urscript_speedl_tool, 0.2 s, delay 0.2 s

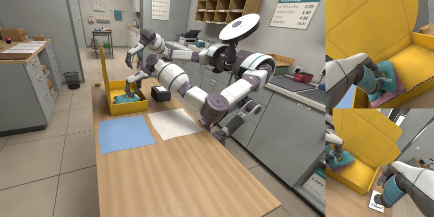R -195 348 1191, -1 100 -1, -92 -1 -40, 31, tips 22 32 153, 30 84 155, 6 84 155. L -163 453 906, -8 100 -3, 91 9 40, 0, tips 20 -51 151, 30 -70 155, 6 -68 153. Base. Camera 525, 4 52 86, 100 -7 0

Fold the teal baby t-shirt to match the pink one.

speedl(in_tool([0.000, 0.000, 0.000, 0.00, 0.00, 0.00]), a=5) # right
rq_move(188) # right
set_thumb([0.000, 0.000, 0.000]) # right
set_index([0.000, 0.000, 0.000]) # right
set_middle([0.000, 0.000, 0.000]) # right
speedl(in_tool([0.001, -0.045, -0.100, 0.20, -0.01, 0.00]), a=5) # left
rq_move(255) # left
set_thumb([0.000, 0.000, 0.000]) # left
set_index([0.000, 0.000, 0.000]) # left
set_middle([0.000, 0.000, 0.000]) # left
set_base([0.000, 0.000, 0.00])
